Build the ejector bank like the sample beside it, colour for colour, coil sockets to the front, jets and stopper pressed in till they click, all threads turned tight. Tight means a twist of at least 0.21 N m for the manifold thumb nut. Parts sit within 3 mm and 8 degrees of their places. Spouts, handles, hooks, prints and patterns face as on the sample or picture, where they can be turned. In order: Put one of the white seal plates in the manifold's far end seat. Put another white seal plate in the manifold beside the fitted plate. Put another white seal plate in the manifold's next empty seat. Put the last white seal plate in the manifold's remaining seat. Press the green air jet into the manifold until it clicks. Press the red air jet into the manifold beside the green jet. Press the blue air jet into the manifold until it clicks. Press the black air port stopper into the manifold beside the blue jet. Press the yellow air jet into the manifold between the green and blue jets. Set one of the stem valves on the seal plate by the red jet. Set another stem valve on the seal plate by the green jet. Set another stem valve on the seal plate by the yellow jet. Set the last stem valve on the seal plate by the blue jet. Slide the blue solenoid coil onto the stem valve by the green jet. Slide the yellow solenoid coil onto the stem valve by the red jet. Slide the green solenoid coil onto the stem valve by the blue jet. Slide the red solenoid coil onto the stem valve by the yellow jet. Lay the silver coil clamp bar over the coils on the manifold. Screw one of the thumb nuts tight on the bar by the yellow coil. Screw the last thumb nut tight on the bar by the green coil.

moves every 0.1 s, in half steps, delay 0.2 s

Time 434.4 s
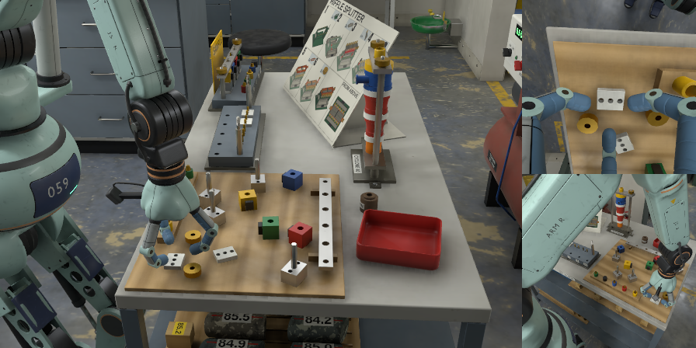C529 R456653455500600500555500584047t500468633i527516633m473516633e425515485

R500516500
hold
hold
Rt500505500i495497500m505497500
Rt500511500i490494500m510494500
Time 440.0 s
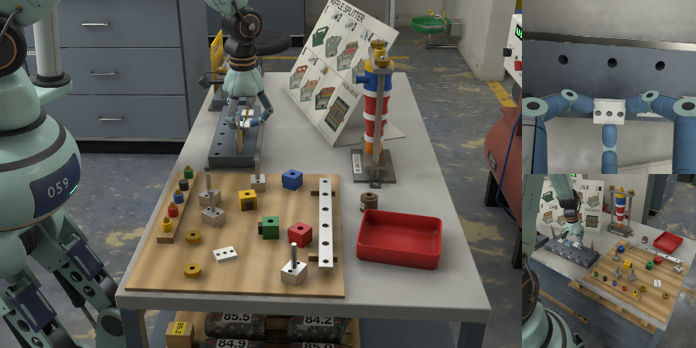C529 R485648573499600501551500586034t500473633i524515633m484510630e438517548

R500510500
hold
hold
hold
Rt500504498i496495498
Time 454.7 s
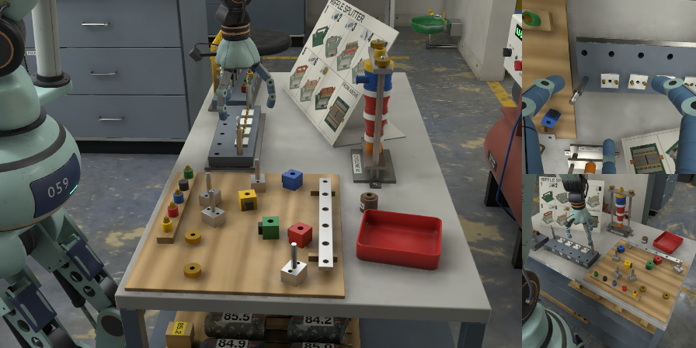C529 R484626559502600500553499585112t500434647i555531647m445532647e425503537

R486498483t500508500i490494500m510494500
R484500479t500508500i490494500m510494500
R481502478499500503500t500509500i490494500m510494500
R480504477t500509500i489494500m510494500
R480506477t500508500i489494500m511494500
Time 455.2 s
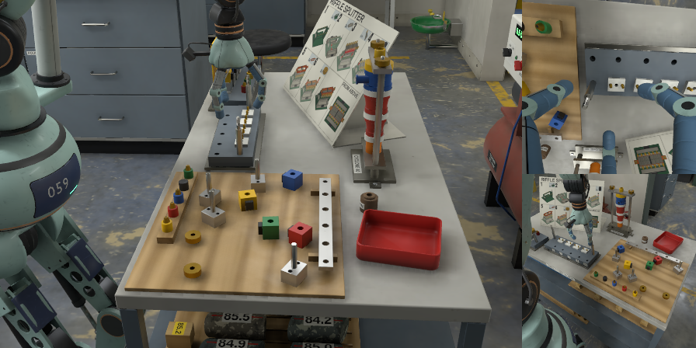C529 R480625555502600500553499585083t500445647i540523647m460523647e422500535

R480508477t500511500i489494500m511494500
R480508477t500512500i489494500m511494500
R479510475t500513500i495497500m505497500
R478510476t500513500i496497500m504496500
R477510474t500510500i499499500m499494500
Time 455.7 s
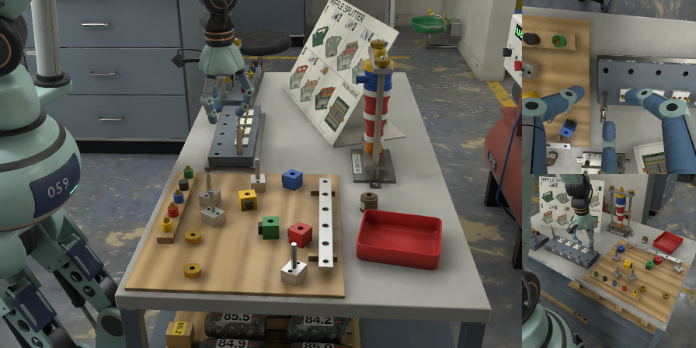C529 R475627549501600500553499585050t500460647i525514647m475516647e420499532

R479510475t500503499i493496498m505495498
R480512477t500504500i499500500m501499500
R481512478t500504499i496498499m504498499
R480510477t500504500i502501501m499500501
R480510477
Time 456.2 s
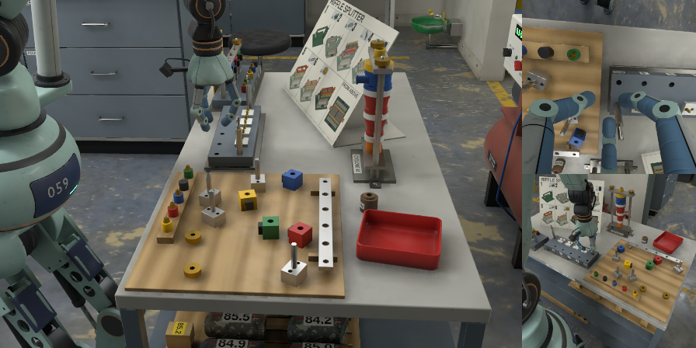C529 R469630542501600500553500585032t500472647i519510646m481511646e418497529

R479512478i502501500
R480514477
R480514477
R481512478501500502500
R481514478
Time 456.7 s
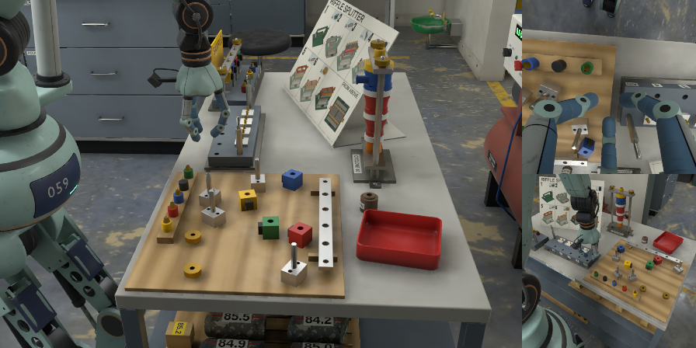C529 R463633536501600500553500585030t500476647i520511646m480511647e417497527

R481516478
R482516480
R486514483
R488514486
R489514488
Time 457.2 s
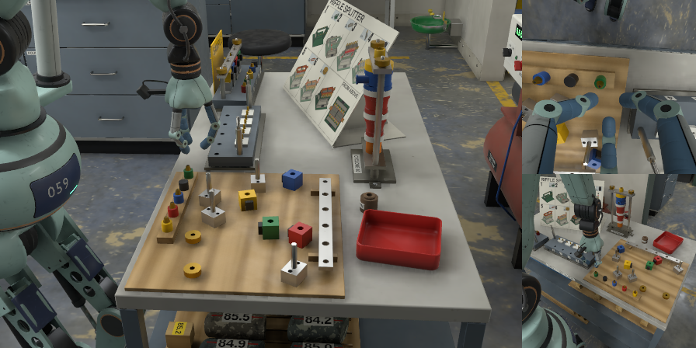C529 R458637530500600500553500585031t500476647i520511646m480511647e418498524

R492514490
R494514494
R495512496
R498508496
R499506498
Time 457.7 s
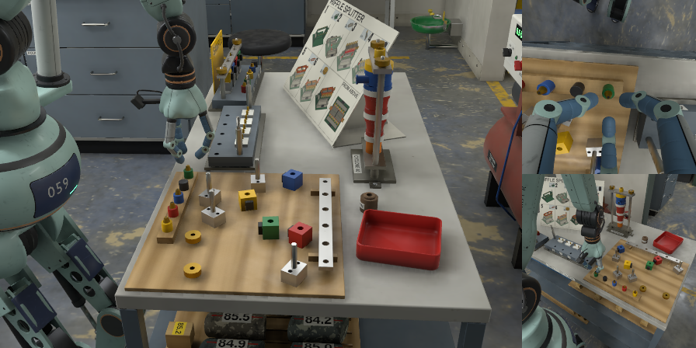C529 R456641527500600500553500585031t500476647i520511646m480511647e420499523

R500504500
hold
hold
R500510500
R500520500
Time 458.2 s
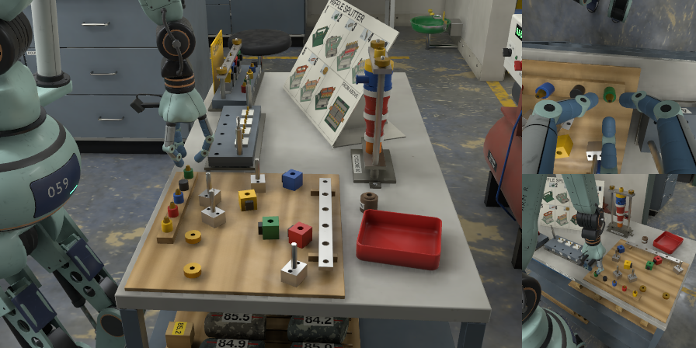C529 R455642527500600500553500585031t500476647i520511646m480511647e421500523

R500526500
R500530500
R500526500
R500520500
R500510500
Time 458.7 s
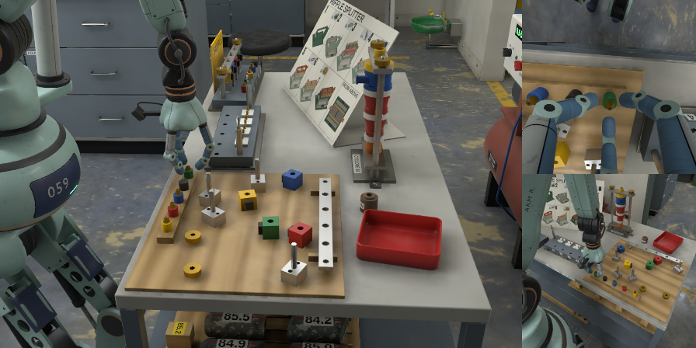C529 R456648527500600500553500585031t500476647i520511646m480511647e426503523

hold
hold
Rt500505500i496498500m505497500
hold
Rt500505500m505497500
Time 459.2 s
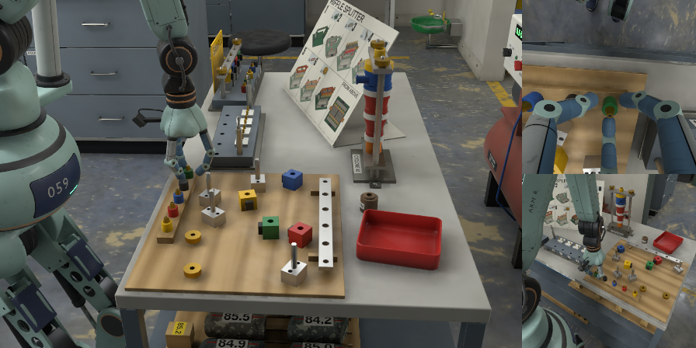C529 R455650527500600500553500585031t500476647i520511646m480511647e428505523

Rt500505500i496498500m504498500
Ri496498500
Rt500504498i496497498m506497497
Rt500507496i490494495m511494494
Rt500511494i485491491m516491490
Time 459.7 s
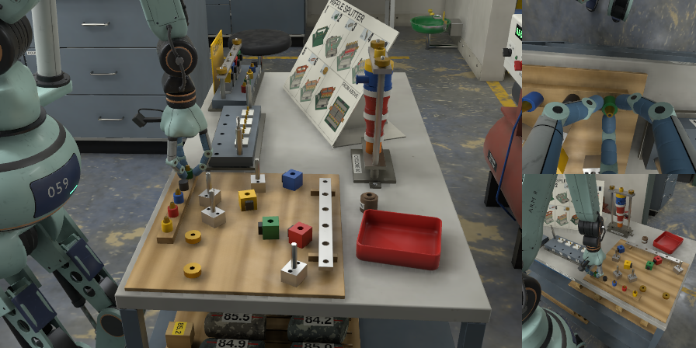C529 R455650527500600500553500585018t500484647i515509647m486508647e428505523

Rt500511494i485492491
Rt500509496i487494493m512493493
Rt500507497i490495495m510494495
R500498500
R500486500
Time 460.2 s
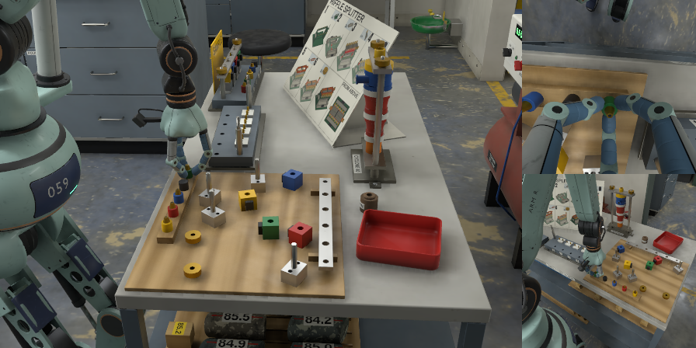C529 R455650527500600500553500585014t500485645i514508646m487507646e428505523

R500472504
R507462528
R515460556
R524466580
R527478590501498502500m511494494
